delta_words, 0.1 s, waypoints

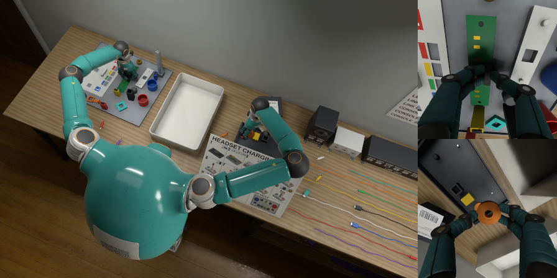R 266 1338 649, 1 100 -2, -82 0 -57, 34, tips 0 -25 145, 12 26 147, -12 25 146. L -343 1461 1019, 0 100 1, 93 1 -36, 7, tips 0 13 145, 12 -11 146, -12 -11 146. Base. Camera 1492, 5 91 42, 100 -6 0

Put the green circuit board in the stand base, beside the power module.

R right 0 tipaway 0 close 15t500508498i500494499m500494499 L up 33 close 7t500485493i500512495m500512495 B500500500
